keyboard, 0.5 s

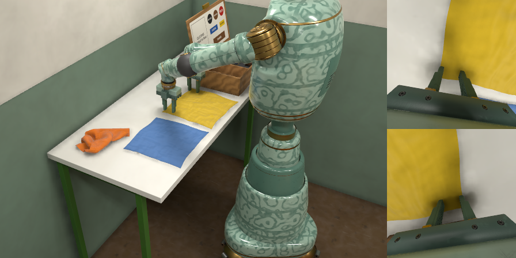R -2 1059 1879, 0 100 0, -86 0 52, 37. L -117 1058 1691, 0 100 0, 87 0 -49, 37. Base. Camera 1075, 0 57 82, 100 0 0

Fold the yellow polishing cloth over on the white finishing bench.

R> f5 x2 L> f6
